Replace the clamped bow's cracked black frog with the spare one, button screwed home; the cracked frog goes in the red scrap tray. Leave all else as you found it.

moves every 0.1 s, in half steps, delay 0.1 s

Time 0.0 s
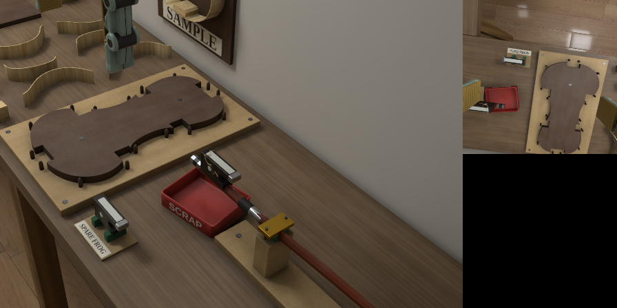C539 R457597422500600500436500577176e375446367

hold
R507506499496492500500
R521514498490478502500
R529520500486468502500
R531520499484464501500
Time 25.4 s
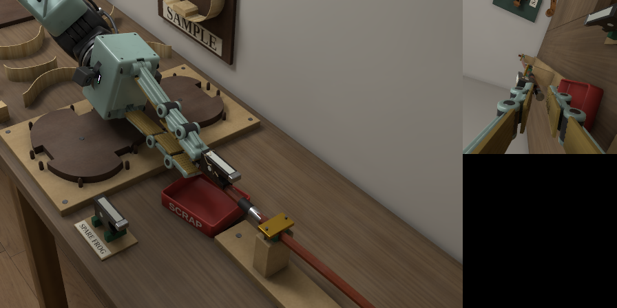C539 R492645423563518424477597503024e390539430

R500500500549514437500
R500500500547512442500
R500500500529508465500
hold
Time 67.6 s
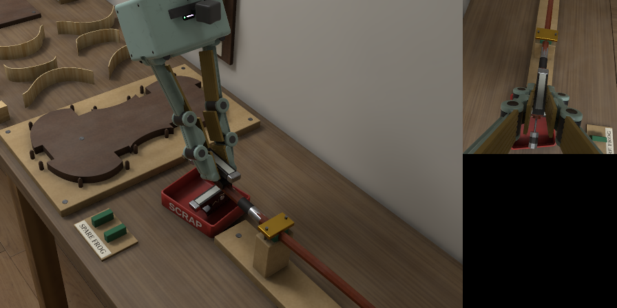C539 R501637411532587461423500436023e401488391

hold
R497490503
R490474513498500499500
R481470522492500494500
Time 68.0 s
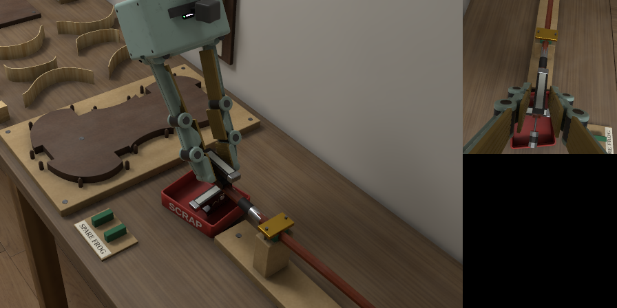C539 R501636412532587461423500436031e401488391

R478478529483500485500
R475496530476500480500
R475506530471500478500
R478512527469500477500
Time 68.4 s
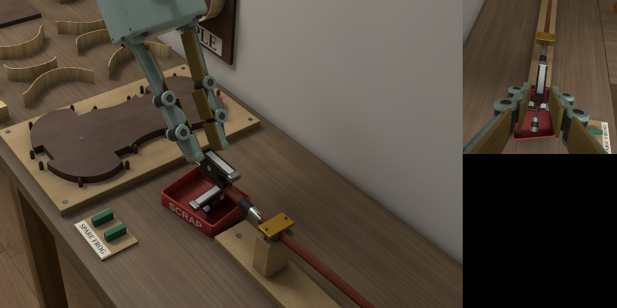C539 R496632417541578452423500436031e395488398

R481516527469500477500
R480516524470500475500
R479516526470500475500
R482518525470500475500
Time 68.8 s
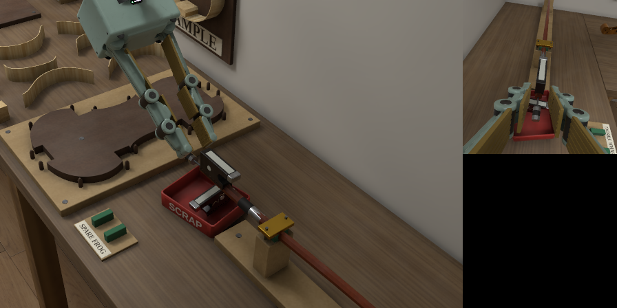C539 R491635423552559438423500436031e390501413

R484520521468500474500
R489526515468500474500
R493534510469500477500
R497536501473500478500
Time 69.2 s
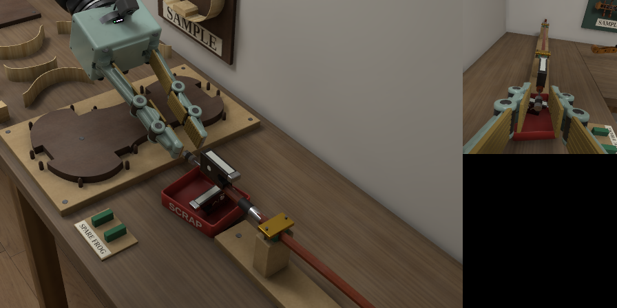C539 R488640427559535428423500436031e387520426

R502536496476498480500
R503526495484498486500
hold
hold
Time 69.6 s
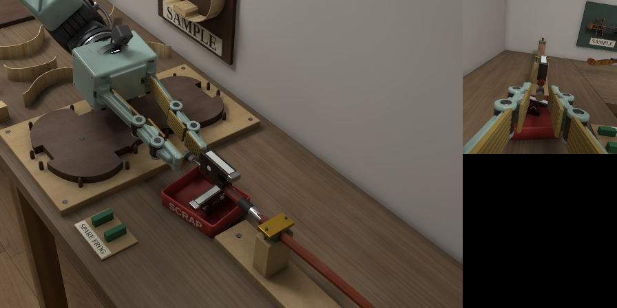C539 R489646426562519424423500437031e388539432

R500500500498500499500
hold
hold
R501498498500498500481
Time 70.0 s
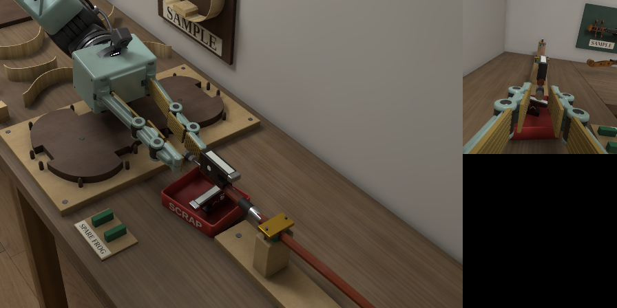C539 R489646426562517424423500437031e388541432

hold
R500500500500500500500
hold
hold
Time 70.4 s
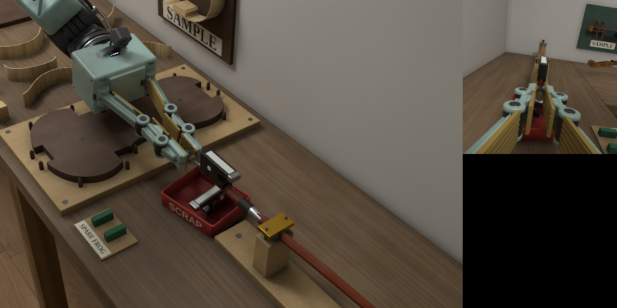C539 R489646426563517424423500436013e388540432

hold
R500498500
R500492500
R501492498
R504496495
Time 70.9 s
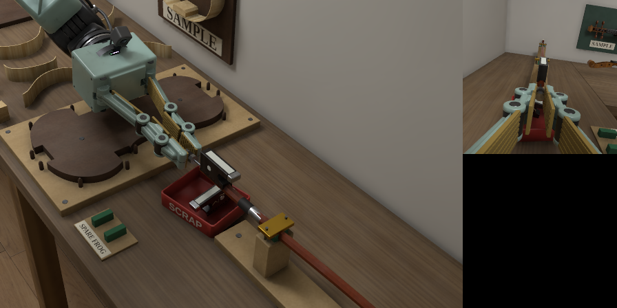C539 R489645426563517424423500436013e388540432

R506502492
R506500492
R506500492
R506500492
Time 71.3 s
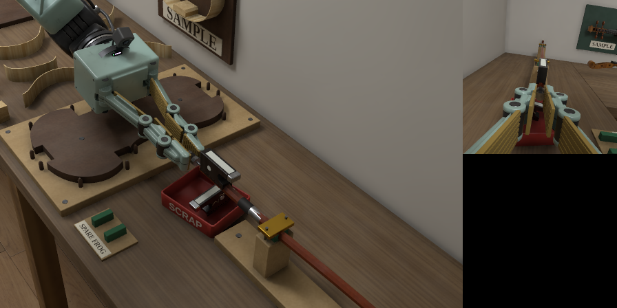C539 R490645425563517424423500436013e389539431

R506500492
R505500494
R505500494
R506500492
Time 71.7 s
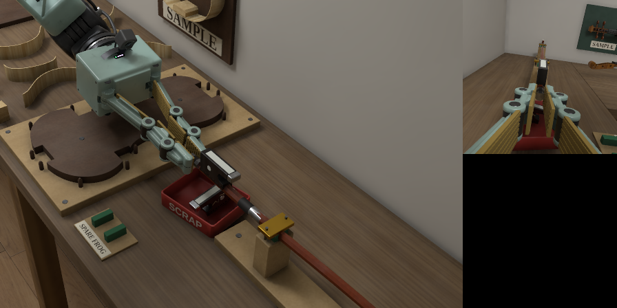C539 R491645423563517424423500436013e390539430

R505500494
hold
R504500495511504485500
R504500495532510460500
